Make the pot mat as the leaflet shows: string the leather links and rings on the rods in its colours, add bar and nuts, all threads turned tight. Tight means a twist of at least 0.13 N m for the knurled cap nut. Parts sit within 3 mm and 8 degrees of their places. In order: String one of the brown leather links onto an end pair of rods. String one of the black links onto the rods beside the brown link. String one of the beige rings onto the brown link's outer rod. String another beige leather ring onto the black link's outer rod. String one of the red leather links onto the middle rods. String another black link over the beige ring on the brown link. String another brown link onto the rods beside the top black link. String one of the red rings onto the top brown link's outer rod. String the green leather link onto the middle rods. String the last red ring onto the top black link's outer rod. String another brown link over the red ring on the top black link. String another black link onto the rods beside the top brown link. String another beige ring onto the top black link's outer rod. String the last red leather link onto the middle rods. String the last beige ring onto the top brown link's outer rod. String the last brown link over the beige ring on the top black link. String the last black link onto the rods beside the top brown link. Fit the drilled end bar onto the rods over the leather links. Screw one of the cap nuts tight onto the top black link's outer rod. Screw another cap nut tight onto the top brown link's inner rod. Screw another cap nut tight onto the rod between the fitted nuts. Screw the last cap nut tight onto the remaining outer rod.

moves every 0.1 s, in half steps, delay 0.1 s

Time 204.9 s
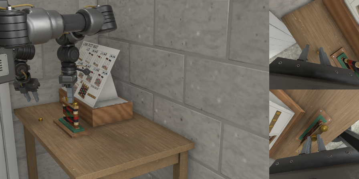C515 R427610610500600500477500403020e468516573 L374619646511588546598499479034e344517653

R500502498500620500500e500498500
R500502498500618500500
R500502498500618500500e498500502 Le502500500
R502502498498602502510e496494501
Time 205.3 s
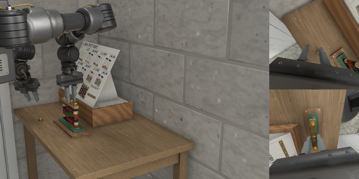C515 R427610610500600501413501451020e468516573 L374619646511588546598499479034e344517653

R500502498498522502500
R500502498500434500500
R500500498500384500500e495476503
R500498500500372500500
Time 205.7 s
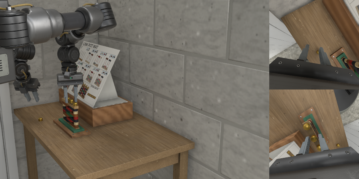C515 R427611610500600500413500450030e467513574 L374619646510588546598499479034e344517653

R500498500500374500500e491470505
R498500500500374500500
R500498500500374500500
R500498500500372500500e487470506
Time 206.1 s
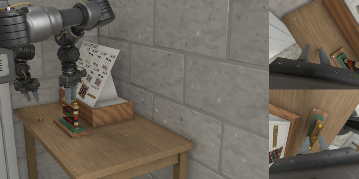C515 R427611610500600500484500401030e465508575 L374619646511588546598499479034e344517653

R500496500500370500500
R500496500500374500500
R500498500500374500500e485474506
R500498500500374500500
